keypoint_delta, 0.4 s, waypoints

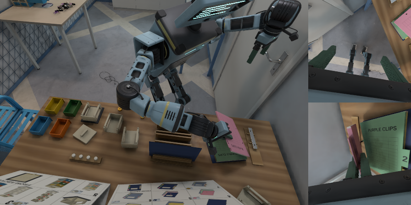R 348 668 342, 81 59 7, -59 81 -5, 7. L 511 468 679, 0 100 0, -79 0 -62, 110. Base. Camera 1583, 1 78 63, 100 -2 0

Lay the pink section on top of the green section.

R504503500495508500503497500 L500500500 B500500500
